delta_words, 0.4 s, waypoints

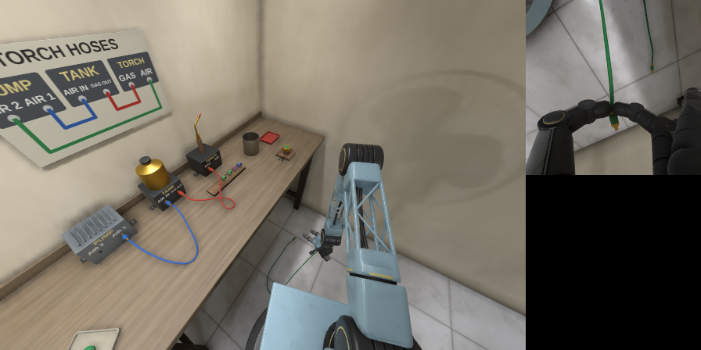R 354 1119 448, 4 99 16, -45 -12 89, 0, tips 0 -15 158, 30 118 163, 0 9 161, -30 116 165. Base. Head 15 45. Camera 1414, 0 71 71, 100 0 0

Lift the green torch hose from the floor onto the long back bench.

R right 0 tipaway 0 close 1t500504498i500501499m500495497r500500499 B500500500
